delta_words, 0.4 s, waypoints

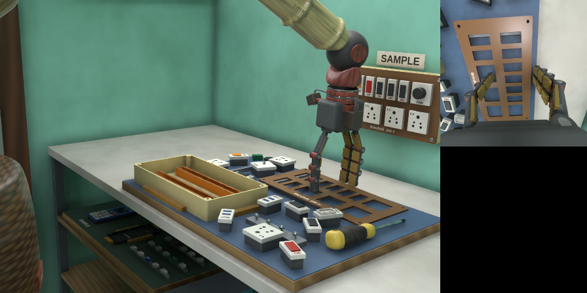R 247 339 1034, -3 100 4, 81 0 59, 95. Camera 380, 1 25 97, 100 -2 0

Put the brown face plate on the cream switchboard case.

R right 0 close 19
